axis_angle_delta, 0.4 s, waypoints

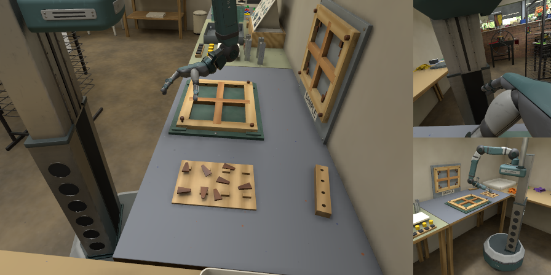R 296 27 950, -42 -67 -61, -87 49 6, 96, tips 15 -12 123, 24 106 124, 6 106 126. Base. Camera 255 -753 1366, 14 78 -62, 99 -17 1

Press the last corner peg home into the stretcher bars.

position: 0.3 0.0 -0.4; rotation: -0.45 -0.78 -0.43 20.3; gripper: 6.3; thumb: 0.0 2.5 0.1; index: 0.0 -2.1 0.1; middle: 0.0 -2.0 -0.1
